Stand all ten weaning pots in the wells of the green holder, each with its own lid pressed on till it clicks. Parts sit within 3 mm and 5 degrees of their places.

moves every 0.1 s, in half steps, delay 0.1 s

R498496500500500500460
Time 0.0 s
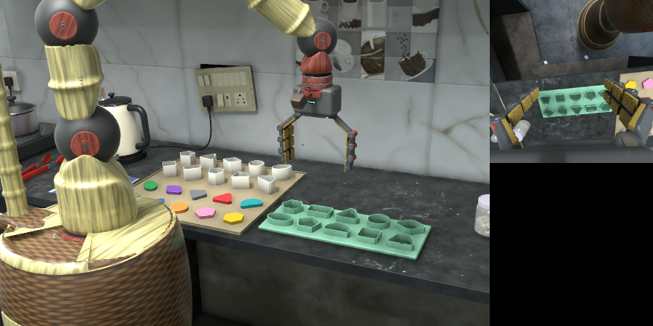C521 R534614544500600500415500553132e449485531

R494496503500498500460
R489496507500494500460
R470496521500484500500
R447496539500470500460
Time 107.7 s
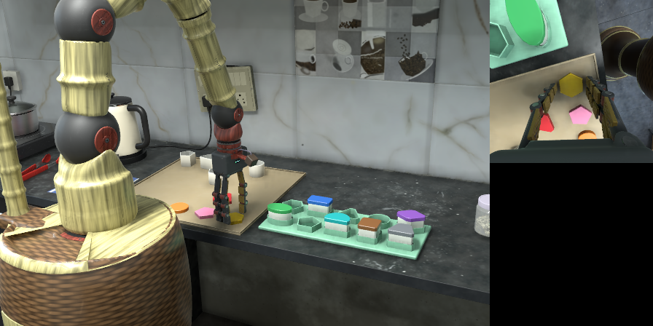C521 R484669607500600500434500425065e454506571

hold
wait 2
R500496498500500500477
hold
hold
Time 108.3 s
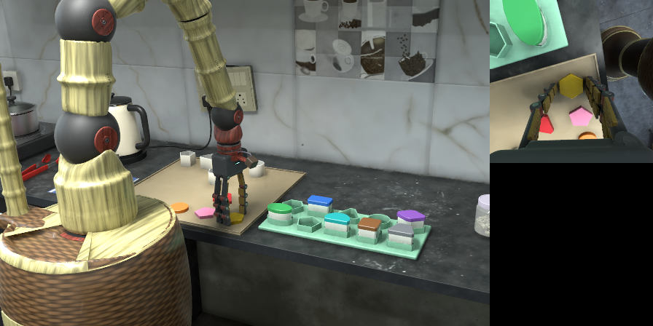C521 R484670607500600500434500425065e454506571

hold
hold
hold
hold
hold
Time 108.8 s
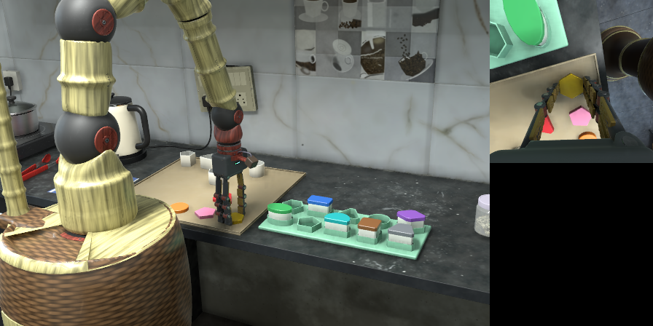C521 R484669607500600500434500425052e454506571

hold
hold
hold
hold
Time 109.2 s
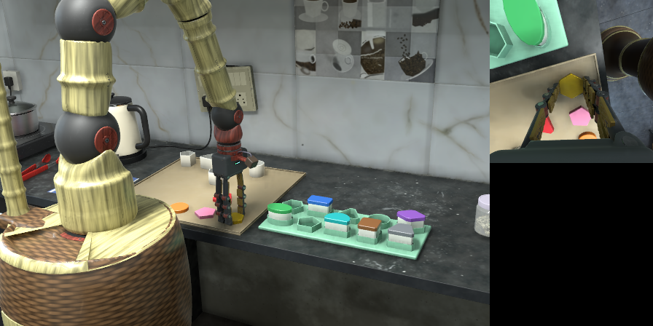C521 R484669607500600500434500425051e454506571

R500486500
R498470504
R494446521500498500500
R487430539
R480430572500496500500
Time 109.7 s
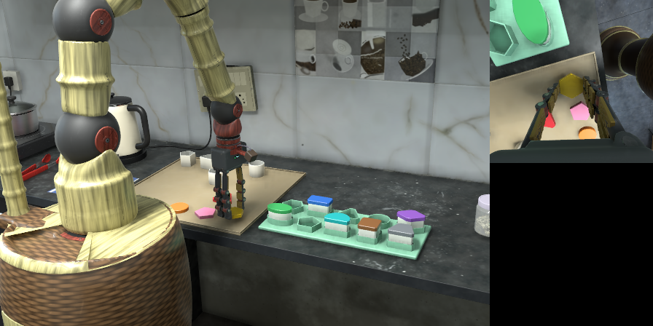C521 R483662610501600500434501424051e449501568

R473442599500496502500
R468460617500496502500
R467476623500494502500
R465488626
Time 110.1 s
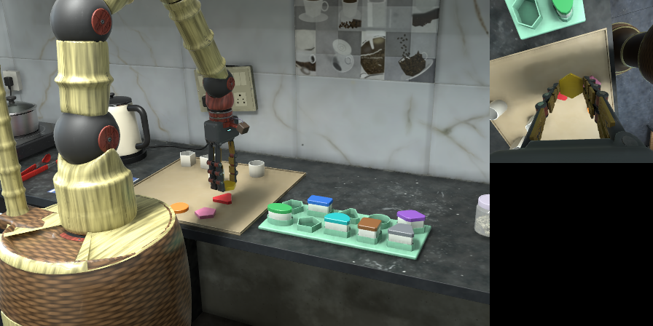C521 R477651631501600499436500423051e444501577

R465494626502494500500
R465498622502494500500
R466502619504494502500
R471508607504496502500
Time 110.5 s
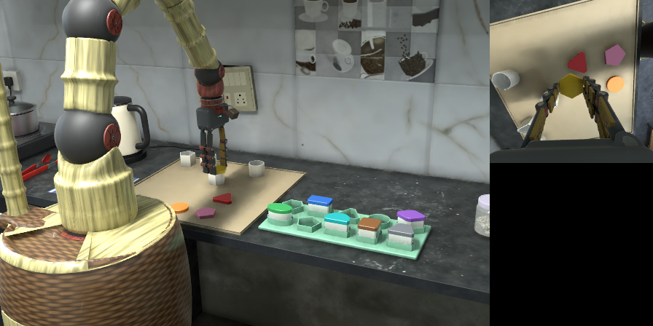C521 R470650658501600499440499420051e441509591

R476512590502496502500
R482512568502496500500
R488512545
R494510523504498500500
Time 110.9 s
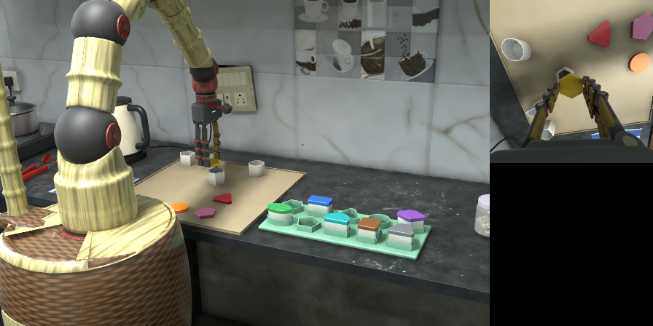C521 R465653677500600499442499419051e440516601

R497506508
hold
hold
hold
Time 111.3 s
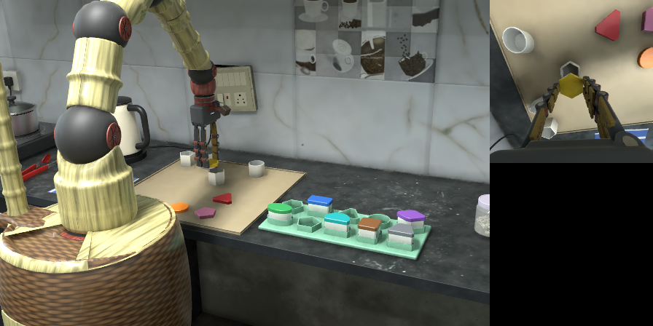C521 R465655679500600500443500418051e440517602

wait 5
R506498495
R513500491
R521502484
R524504482
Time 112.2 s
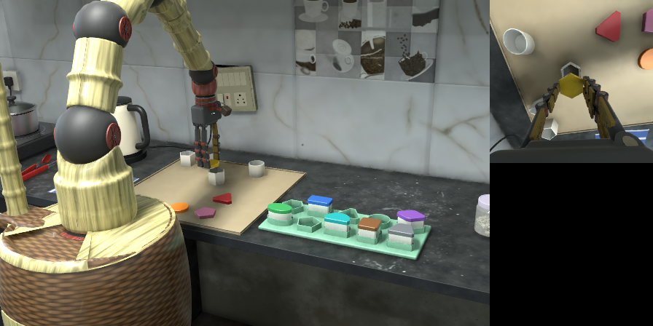C521 R466655678500600500443500418051e441518602

R519506486
R511508491
R504510496
R502510498
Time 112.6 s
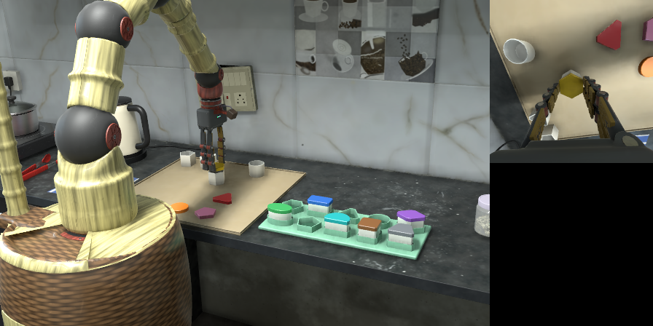C521 R470658676500600500443500418051e443519602

R500508498
R500508496
R500506496
R500504496
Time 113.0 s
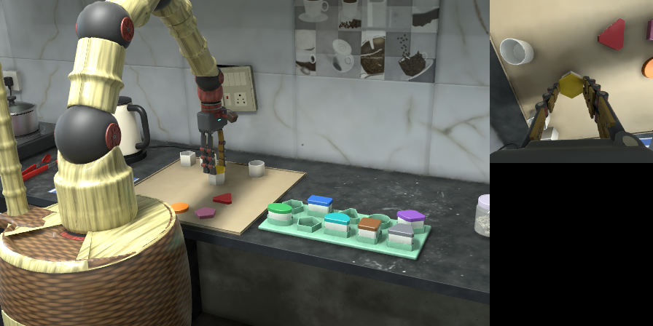C521 R470660676500600500443500418051e443520602

hold
hold
R502506496
R502510496
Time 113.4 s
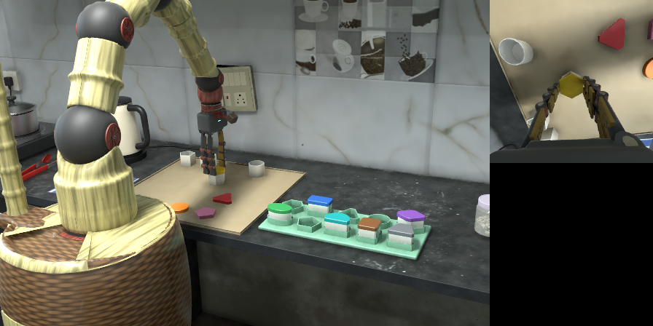C521 R470660676500600500443500418051e443520603

R500516496
R500520496
R500520496
R500522496
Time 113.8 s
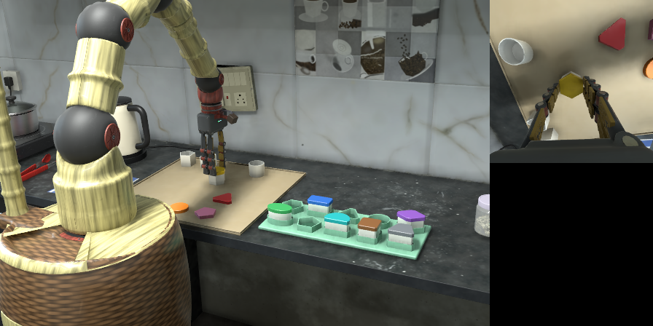C521 R470661676500600500443500418052e443521603

hold
hold
R499498494
R501472494
R503442492
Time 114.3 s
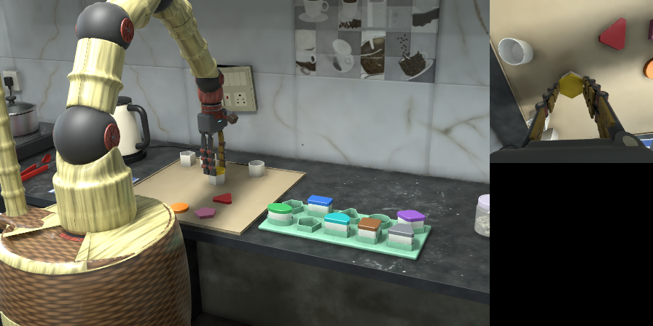C521 R470660676500600500443500418052e443520602

R511418483
R527424463500498500500
R547440444
R572464425498496502500
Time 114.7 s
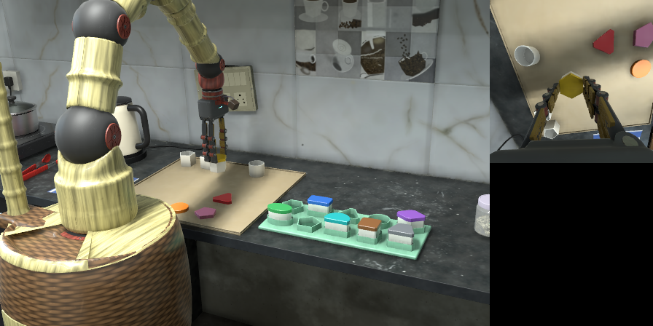C521 R474646671501600501443501418051e444510593

R587480412498496502500
R592492403498496500500
R592494401500496498500
R589496400500494498500
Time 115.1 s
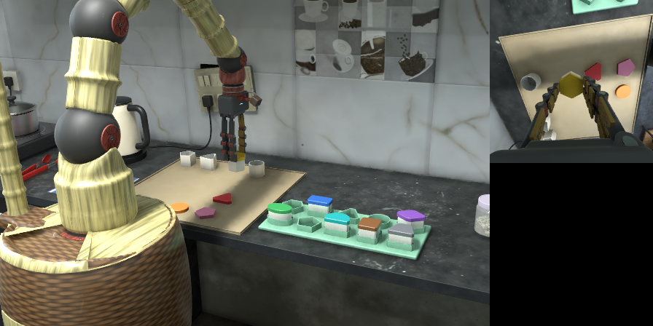C521 R492643653499600501446500416051e452505582

R589496400
R592496403498496498500
R590500408498494498500
R581506416
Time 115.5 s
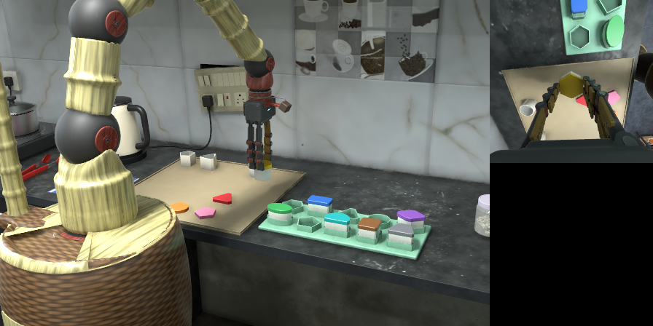C521 R511643632499600501449500414051e460503572

R568514426500496498500
R549522443
R533528461498498498500
R518530480498498498500
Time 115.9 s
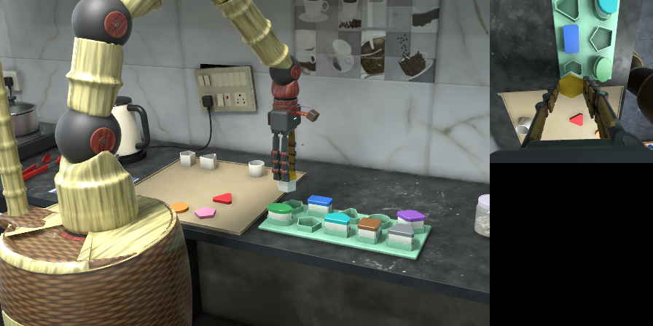C521 R524647618499600501451501413051e467505568

R507528491
R500518498
R498510498
hold
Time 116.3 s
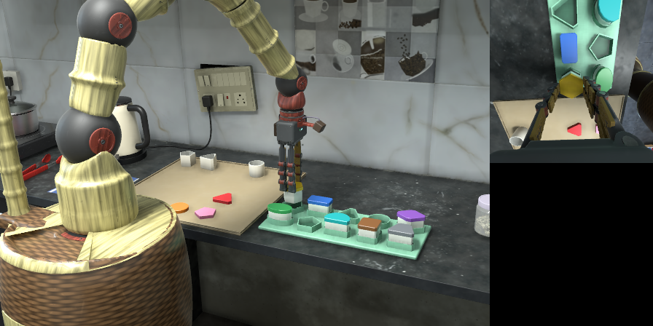C521 R526652616500600500452500412051e469508569

hold
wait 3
R498496500
hold
hold
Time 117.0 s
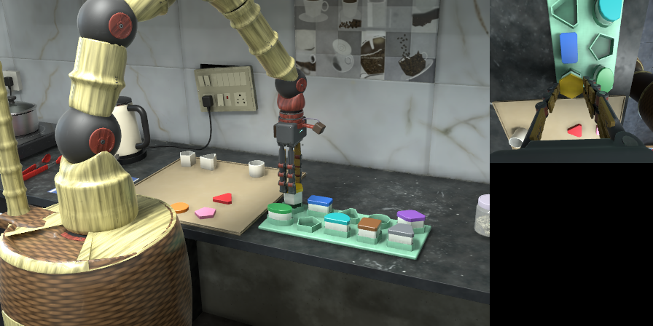C521 R526653616500600500452500412051e469508569

hold
R496500498
R496506498
R496512498500498500500
R498518498
R498520498
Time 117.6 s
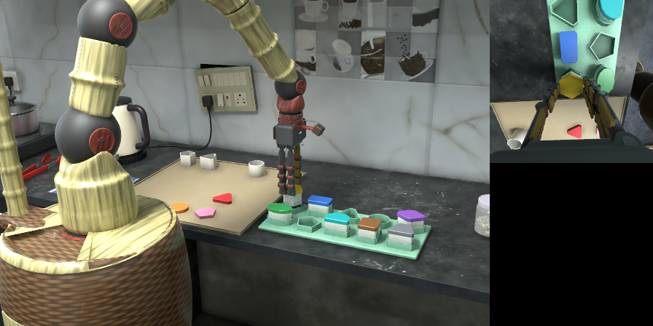C521 R525655616500600500452500412051e470510570

R498520498
R498514498
R498508498
hold
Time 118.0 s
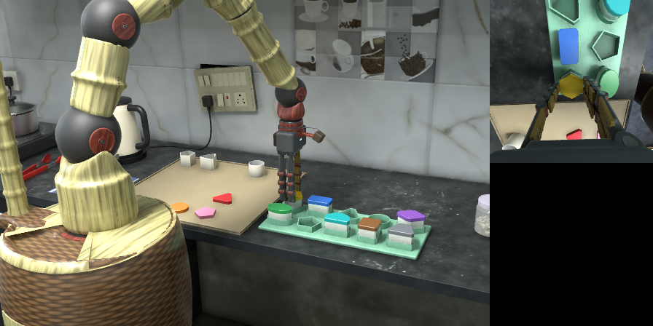C521 R525659616500600500453500412051e471512571

hold
R498500498500500500517
R498498498
hold
hold
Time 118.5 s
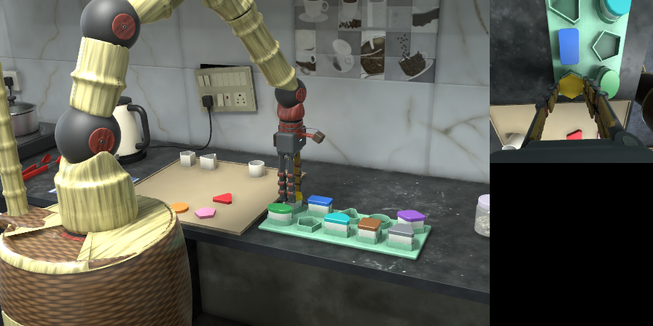C521 R525659616500600500453500412052e471512571

hold
hold
hold
hold
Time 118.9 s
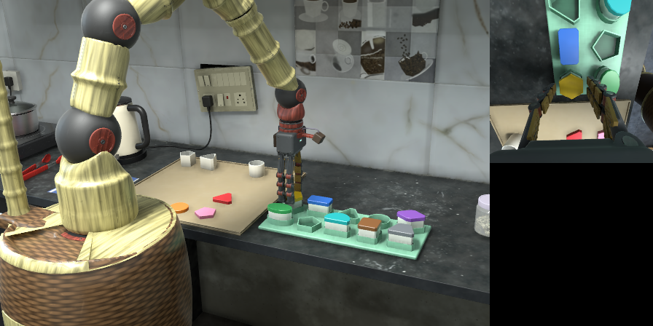C521 R525659616500600500453500412069e471512571

R492488503
R483478508
R460466520
R433464534
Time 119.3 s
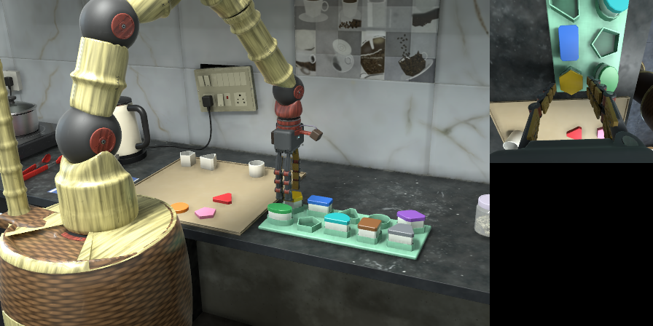C521 R522656618500600500452500412069e468509571

R406472549500502500500
R391486556
R383502561
R385516560
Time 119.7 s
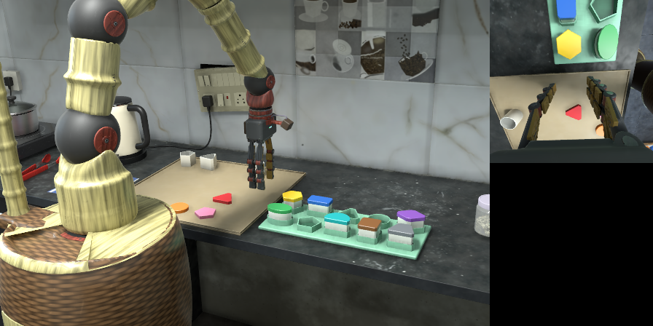C521 R500653630501600500452500413069e456505576

R396528553
R412534544
R433536532
R454532522
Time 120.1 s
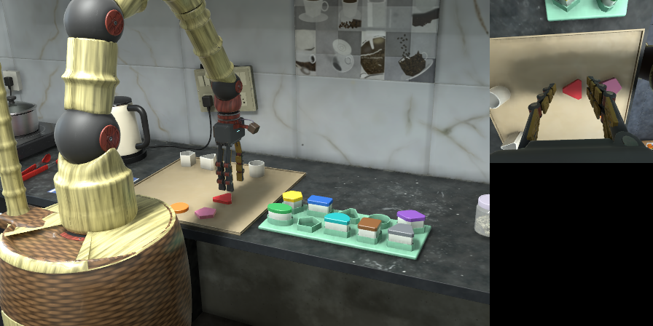C521 R481660640501600499452500413069e449508584

R475522512502502502500
R488514505
R496506498
hold
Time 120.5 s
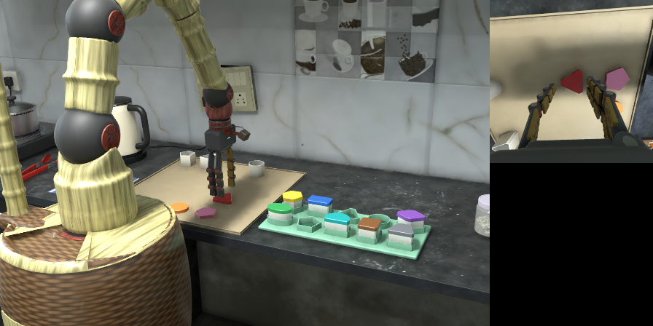C521 R477664642500600500451500413069e448511587

hold
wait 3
R504498496
hold
hold
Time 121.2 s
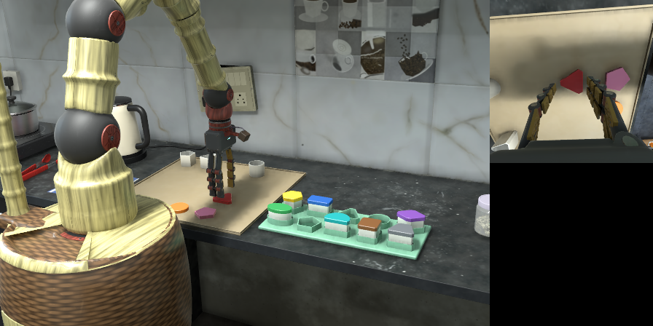C521 R477664642500600500451500413069e448511587

hold
R502502496
R502508496
R502514496500498500500
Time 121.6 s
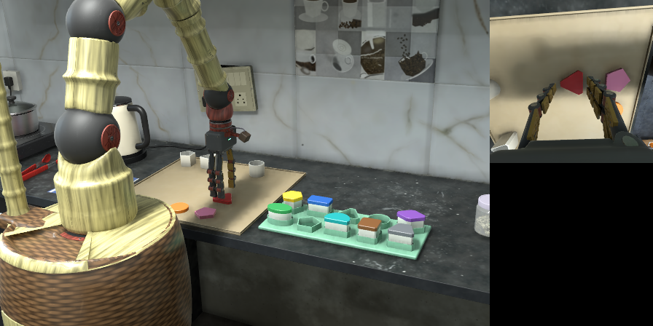C521 R477665642500600500451500413069e448511587

R502518498
R502516498
R502510498
R500502498
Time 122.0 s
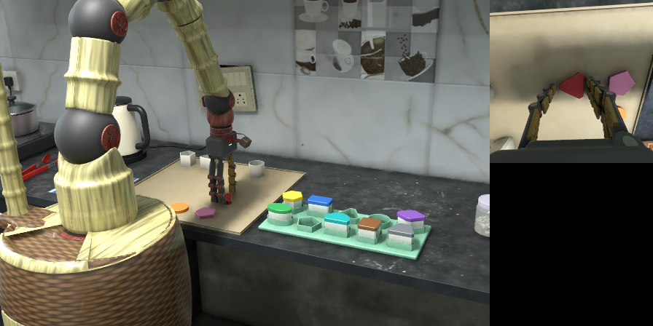C521 R478669642500600500452500412069e450514589

hold
hold
hold
R502496498500500500476
hold
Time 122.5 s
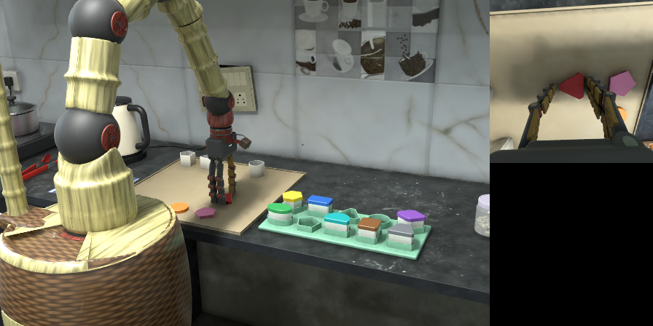C521 R478669642500600500452500412069e449514589

hold
hold
hold
hold
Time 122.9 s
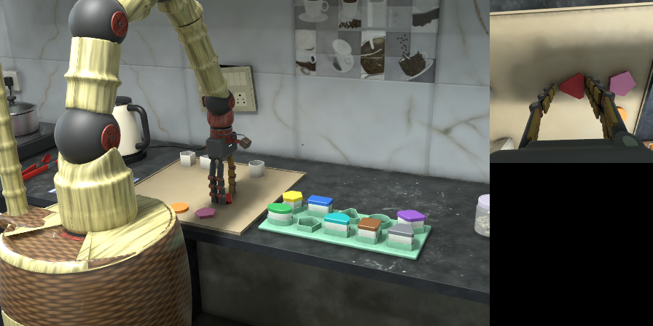C521 R478669642500600500452500412060e449514589

hold
hold
hold
hold
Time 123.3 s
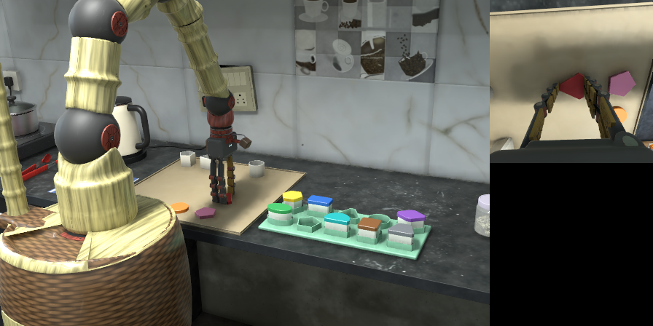C521 R478669642500600500452500412055e449514589

hold
hold
R500486498
R498470502
R496446518500502500500
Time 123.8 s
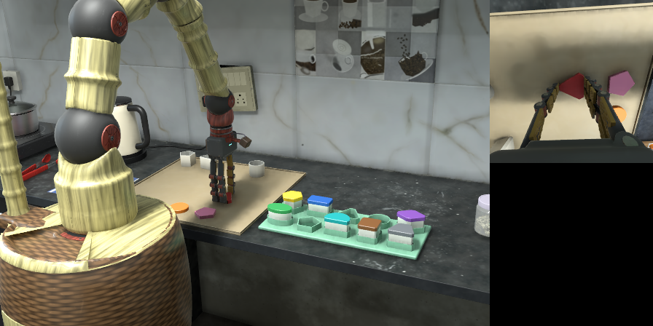C521 R478667642500600500452500412055e449512588

R489430539500504500500
R480428572500506500500
R473440599500506500500
R470462615498508500500
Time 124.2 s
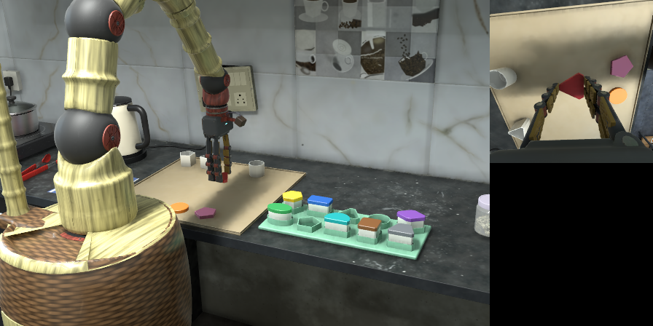C521 R474653657501600500448500414055e444509590

R469476623500508502500
R467488625502508502500
R467494623504508500500
R466498619504508500500
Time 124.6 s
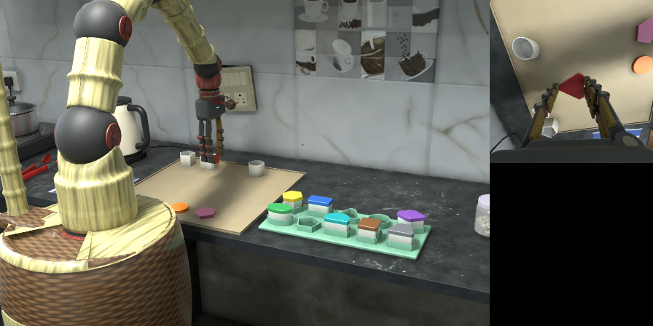C521 R467650684500600499443499418055e441518604

R468500617502508500500
R471506605502508500500
R476512590504508500500
R484514566
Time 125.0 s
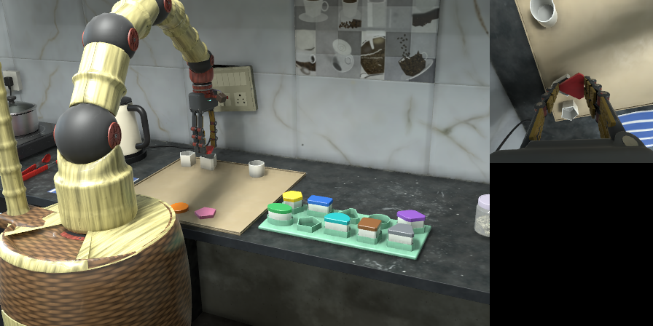C521 R461652707500600498438499421055e438533617

R490510543504504502500
R494508523
R497504508
R500502500
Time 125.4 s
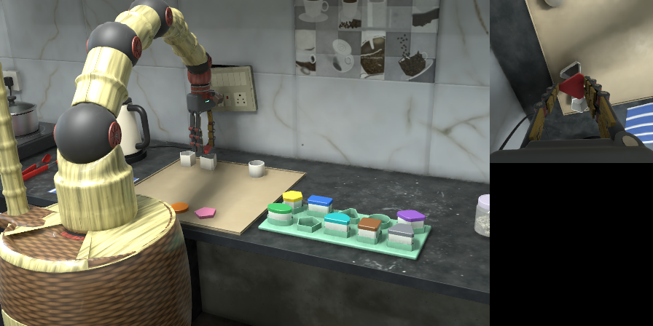C521 R459654714500600500437500422055e437539621

R500498498
hold
hold
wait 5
R507498491
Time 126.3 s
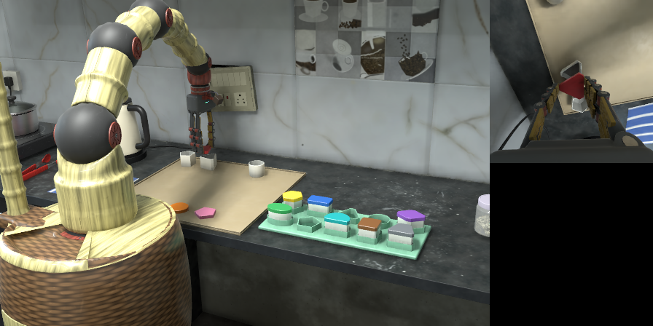C521 R459655714500600500437500422055e437539621

R513498487
R518502480
R522504478
R518506482
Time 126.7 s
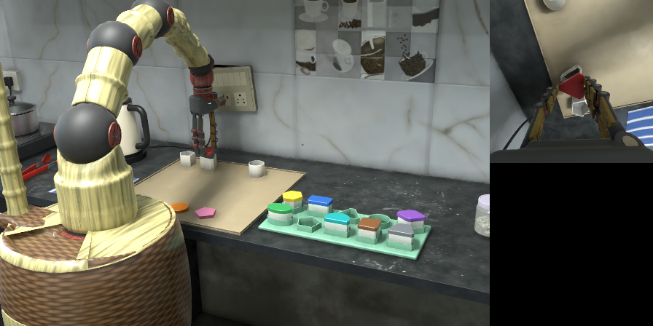C521 R462656711500600500437500422055e439538620

R511506491
R503510494
R500510496
R500508496
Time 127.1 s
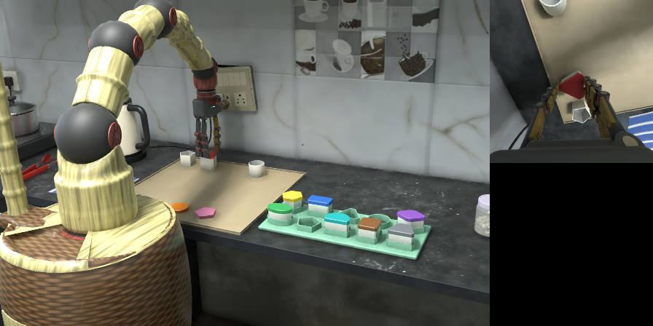C521 R464659710500600500437500422055e440539620

R500506496
R502504496
R500502498
R500502498
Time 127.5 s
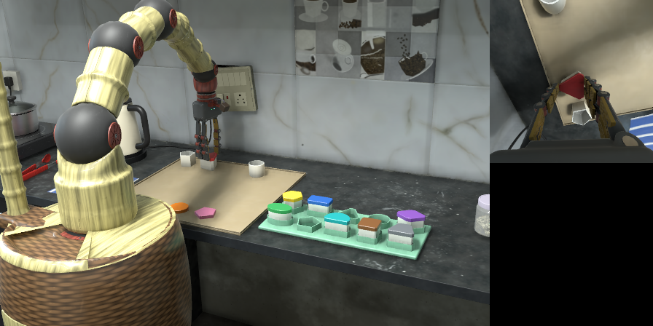C521 R464660710500600500437500422055e440540620

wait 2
R500506496
R500510496
R500514496
R500518496
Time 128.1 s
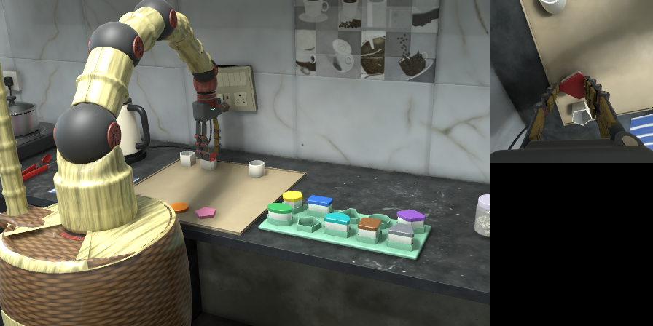C521 R464660710500600500437500422055e440540621

R500520496
R502520496
hold
hold
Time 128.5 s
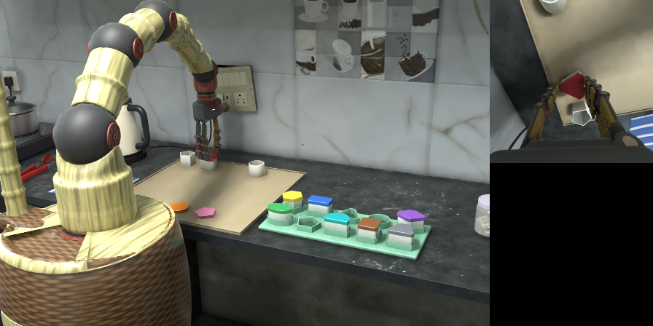C521 R464660710500600500437500422055e441541621

R500496496
R501472494
R503442492
R511418483
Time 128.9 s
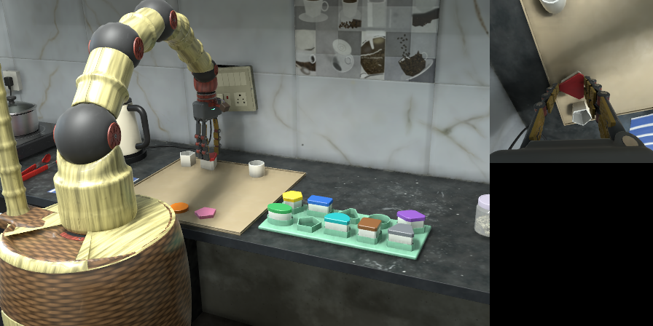C521 R464658710500600500437500422055e440537619

R527422461
R547440442500498500500
R569462422498496500500
R582480408498496500500
